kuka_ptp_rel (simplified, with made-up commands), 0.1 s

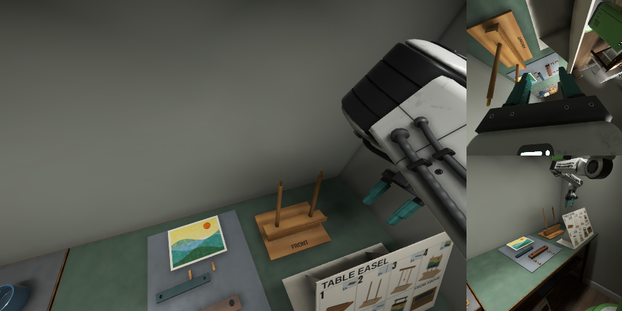R joints -6 95 112 97 67 99 -7, 727 -182 297, -36 49 -80, -93 -26 26, 57. Torso joints 600. Base. Camera 522 195 721, 68 0 -73, 1 -100 0

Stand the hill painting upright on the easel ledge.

SET_base({forward -1.9, left 4.9, turn_left 0.10})
